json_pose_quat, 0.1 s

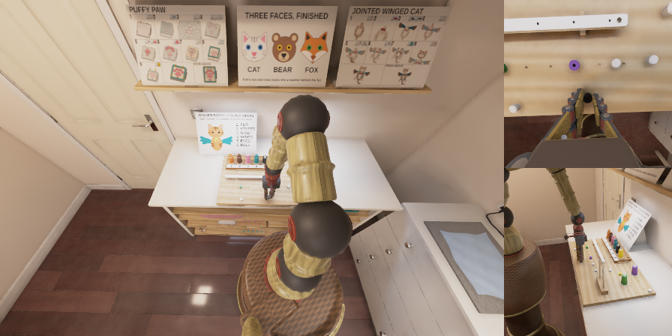R 402 -176 915, -1 0 -100, -51 -86 0, 18. Base. Camera 41 152 1812, 52 -30 -80, -50 -87 0
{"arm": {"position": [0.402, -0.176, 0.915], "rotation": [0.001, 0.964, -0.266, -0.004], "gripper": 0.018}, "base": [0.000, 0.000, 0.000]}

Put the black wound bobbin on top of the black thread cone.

{"arm": {"position": [0.405, -0.177, 0.919], "gripper": 0.000}}
